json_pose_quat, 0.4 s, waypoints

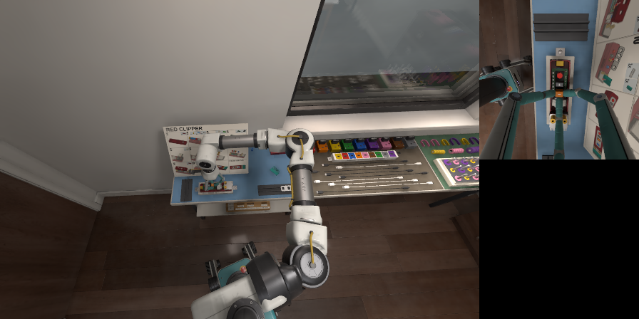R 511 -52 60, 1 2 -100, 67 -74 -1, 11, tips 0 -14 199, 12 8 199, -6 4 198. Base. Head -22 60. Camera 100 -32 1013, 46 -19 -87, -38 -92 0
{"arm": {"position": [0.511, -0.052, 0.060], "rotation": [0.007, -0.934, -0.357, -0.008], "gripper": 0.011, "thumb": [0.000, -0.014, 0.199], "index": [0.012, 0.008, 0.199], "middle": [-0.006, 0.004, 0.198]}, "base": [0.000, 0.000, 0.000], "head": [-0.392, 1.049]}

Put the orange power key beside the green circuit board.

{"arm": {"position": [0.511, -0.052, 0.056], "rotation": [0.014, -0.938, -0.345, -0.001], "gripper": 0.000, "thumb": [0.000, -0.010, 0.198], "index": [0.008, 0.002, 0.197], "middle": [-0.006, 0.003, 0.197]}, "head": [-0.384, 1.050]}
